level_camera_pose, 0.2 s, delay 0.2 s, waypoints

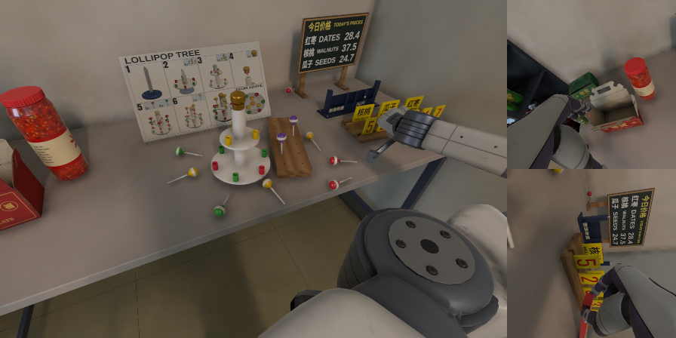R 427 409 609, 63 69 36, -33 -18 93, 4, tips 15 35 124, 15 63 125, 7 45 63, -10 43 56, -22 42 51. L -482 82 237, 0 100 0, 75 0 -66, 96, tips 15 12 123, 21 -106 124, 4 -106 125, -13 -107 122, -28 -104 102. Base. Head -48 42. Camera 476, 0 66 75, 100 0 0
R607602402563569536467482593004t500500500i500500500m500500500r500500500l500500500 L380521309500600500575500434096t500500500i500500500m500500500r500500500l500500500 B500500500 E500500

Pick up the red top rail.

R609595402552573544481459589000t506539479i508462479r500499500l501499501 E501500
